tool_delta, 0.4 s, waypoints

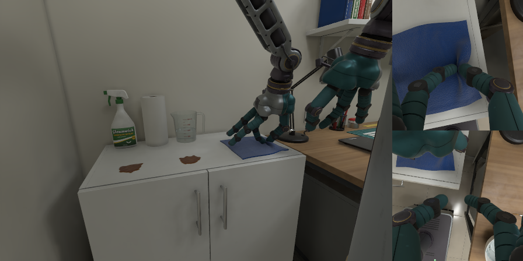R 425 170 636, -17 91 37, 91 1 40, 38, tips 0 -38 232, 37 163 207, 0 28 234, -37 163 207. L 305 275 800, -1 94 34, 100 -1 3, 2, tips 0 17 233, 37 -159 211, 0 -13 235, -37 -164 206. Camera 1106, -1 27 96, 100 4 0

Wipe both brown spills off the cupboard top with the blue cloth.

R500500501501501499502t500503499i500501499m500504500r500501499 L498497503501500500498t500483494i500498498m500522491r500506505
